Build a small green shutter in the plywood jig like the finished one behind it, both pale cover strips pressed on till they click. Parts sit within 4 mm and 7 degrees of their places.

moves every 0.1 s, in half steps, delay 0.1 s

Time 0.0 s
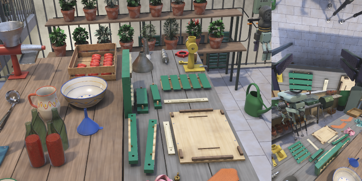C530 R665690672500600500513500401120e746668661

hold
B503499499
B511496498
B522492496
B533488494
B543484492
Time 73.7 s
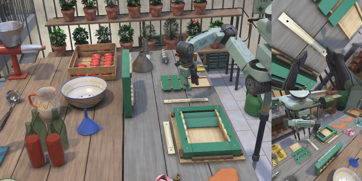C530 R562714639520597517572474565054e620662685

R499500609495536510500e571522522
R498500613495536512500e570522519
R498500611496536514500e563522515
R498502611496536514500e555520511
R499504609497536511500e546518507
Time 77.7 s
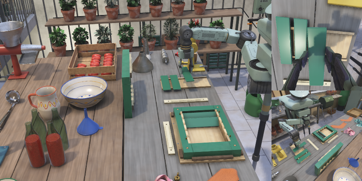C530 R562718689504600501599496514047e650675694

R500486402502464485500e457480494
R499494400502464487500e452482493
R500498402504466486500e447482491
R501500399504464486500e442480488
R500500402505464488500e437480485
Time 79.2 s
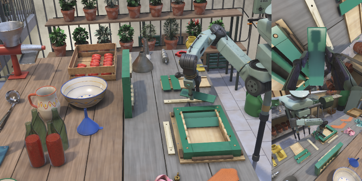C530 R562715613518592536542460582047e598657671

R498500404511466495500e424484412
R498500402511464497500e427488403
R498504404513466496500e434492397
R498508404516466497500e438496391
R498516411518468499500e445502387
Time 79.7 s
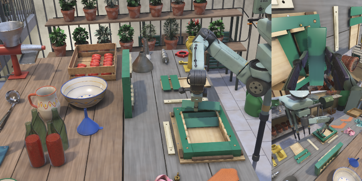C530 R562716586507585552511447584047e575653641

R499524419518470499500e452508389
R498530446518480499500
R500530473515488500500
R500520492
R499508498
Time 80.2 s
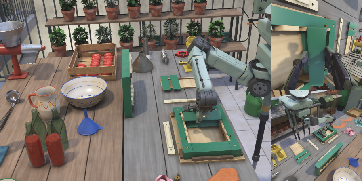C530 R562722573498577564497436577047e567655623

hold
hold
hold
R499502498
R501504496502500501500
R500506494
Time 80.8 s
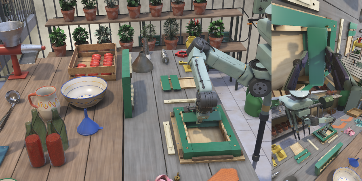C530 R561723573498577564497436577047e567656622

R500508494500500500500
R500508492
R500508492
R500506492
R500506492
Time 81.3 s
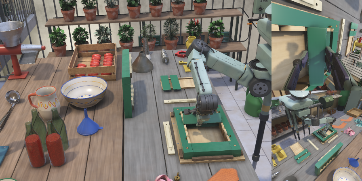C530 R561725571498577564498436577047e566657620

R502508491
R502508491
R502508491
R500506492
R500506492
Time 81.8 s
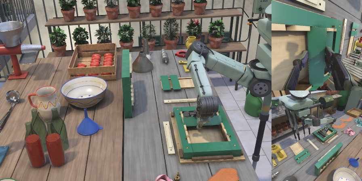C530 R562727569498577564498436577047e564659618

R500506492
R501508489e498500488
R501508489
R500508492
R500508492
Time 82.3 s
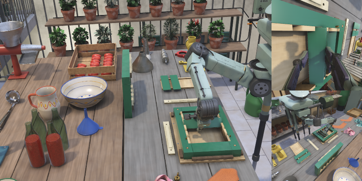C530 R562729567498577564498436577047e564660615

R500506492
R502506491
R502506491
R500508492
R498504494
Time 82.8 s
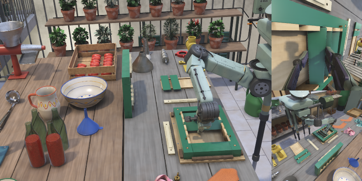C530 R562731564498577564498436577047e563661613

hold
hold
hold
R500500500500500500510
R500500500500500500507
hold
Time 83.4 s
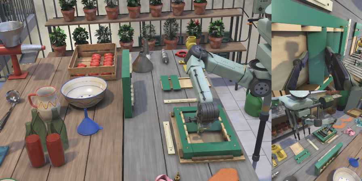C530 R562731564498577564498436577048e562662612

hold
hold
hold
R501480483496500501500
R501458468492502500500e509480489
R502438470487506500500e515470502
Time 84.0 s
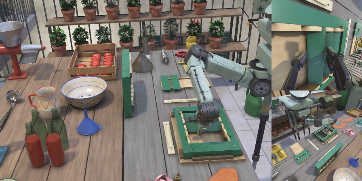C530 R562730563498577564498436577054e563661612

R499432490483514499500e518468526
R494442529482524501500e524470566
R490458566482530501500e532474599
R490478593484534501500e538484618
R490490605486534502500e545492622
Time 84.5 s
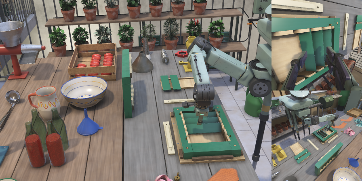C530 R560715567507586550513450585054e570653629

R490498612489534503500e552500624
R490500612489534503500e560504618
R489500610489534503500e566508608
R489502610489534505500e570512600
R488500614491534505500e576514594
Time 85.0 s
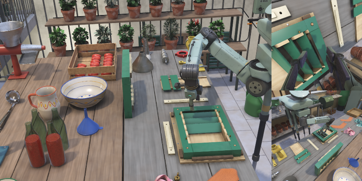C530 R558714593517591537537460583054e582654654

R488500614492532507500e580514585
R489500610492532507500e579518575
R489500610492532507500e579520568
R487500610492534507500e578520558
R488502612492534509500e578520552
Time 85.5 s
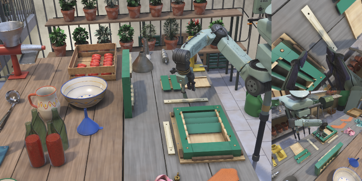C530 R555714621520595523563470572054e603658675

R488502612493534511500e573520543
R488500614493532511500e570520538
R488500612495532510500e563518529
R489500610495532510500e555518523
R487500610497534511500e550518520
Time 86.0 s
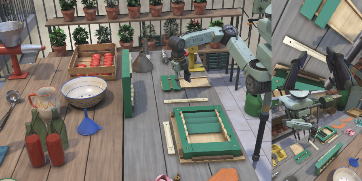C530 R552714650517598510583481552054e621663686

R487500610497534511500e543518516
R487502610497532511500e538516514
R489504608498532513500e531518512
R488510608498532513500e526518511
R487520604500530513500e517520509
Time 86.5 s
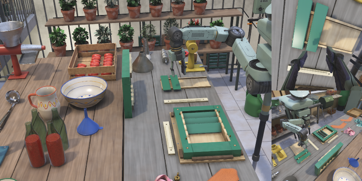C530 R549715679509600502596491525054e632668691

R489534595501528510500e514526511
R490548578501524510500e510532512
R494554550500514506500e509532510
R495550525501506504500e504524507
R497530505502502501500e501512504
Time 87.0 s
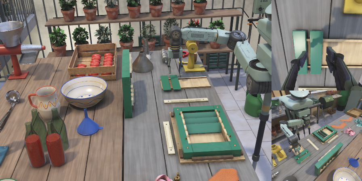C530 R547724701501600499600500503054e636676693

hold
R500502500
hold
hold
hold
R503512489
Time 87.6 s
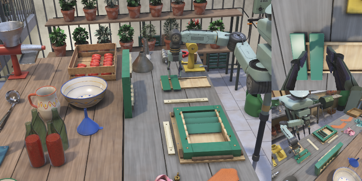C530 R546728702500600500600500502054e636677694

R504526478
R504532478
R502526487
R501522496
R500520500
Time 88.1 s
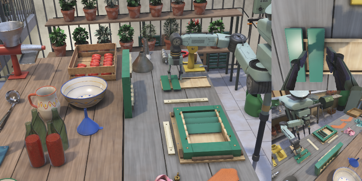C530 R547733698500600500600500502054e637680695

R500512500
hold
hold
R500502500500500500485
hold
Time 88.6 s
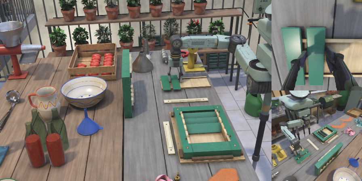C530 R547736698500600500600500502054e637681695

R500500500
hold
hold
hold
hold
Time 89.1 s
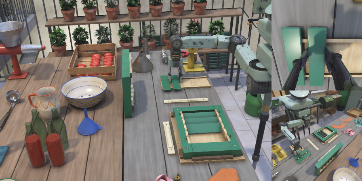C530 R547736698500600500600500502047e637681695

hold
R500474500e499482496
R501444498500498500500e498468492
R501422483499494498500e495458489
R504420463501488496500e488456487
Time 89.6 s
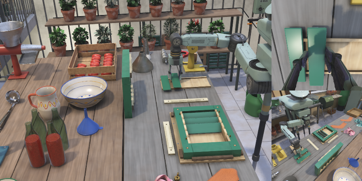C530 R547731698500600500600500503047e637678694

R507432433502478491500e483460486
R510454409500470487500e480468487
R512474394502466485500e473472487
R513486390502464487500e469478488
R512496388502464487500e463484488
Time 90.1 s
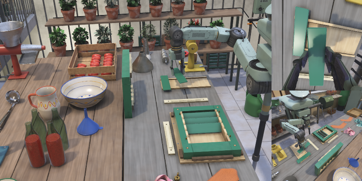C530 R549716680507600502597492522047e633669691

R513498390504464486500e458484485
R512500388504462486500e449484482
R512500392505464488500e446482479
R511500392505464488500e440482474
R511500392507464488500e434482470
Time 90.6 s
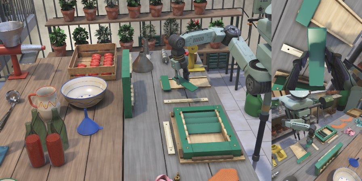C530 R553715649517598512581479554047e619663685

R513500390509464489500e428480461
R511500390509466489500e424480456
R513500390508464491500e421480446
R511500390508464491500e419480439
R512500392510464493500e419480430
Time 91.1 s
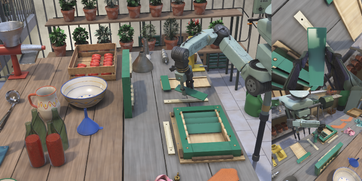C530 R556715621520594526558467575047e599658673

R511500390510464493500e418482420
R511500390510464493500e421484411
R511498390511464495500e425488403
R511498392511464495500e431490395
R511500392513464496500e438492389
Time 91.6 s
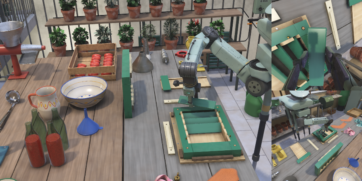C530 R558715595515590540532457584047e583654654

R508504395514466498500e445496385
R509508399514468498500e450502383
R508516408516470497500e459508385
R509524418518472499500e466516385
R506532444519480501500e477518411
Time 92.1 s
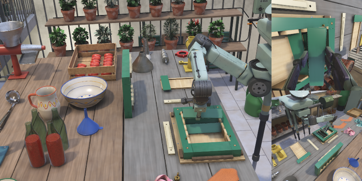C530 R561717569504583555505445583047e568654624

R503532470515488502500e485514438
R501520489508496500500e495504470
R499508498e500500492
hold
hold
